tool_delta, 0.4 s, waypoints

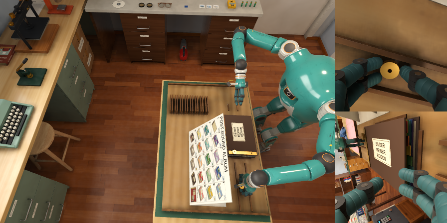R 449 1090 653, -2 51 -86, 3 86 51, 20, tips 0 -19 145, 12 18 147, -12 18 146. L 408 1176 174, 0 100 0, -20 -1 98, 22, tips 0 20 145, 12 -19 146, -12 -20 146. Base. Camera 2002, 0 88 48, 100 0 0

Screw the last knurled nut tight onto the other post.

R500500500500500500501t500501500i500500500m500500500 L500499502500500500493t500498499i500500500m500506500 B500500500
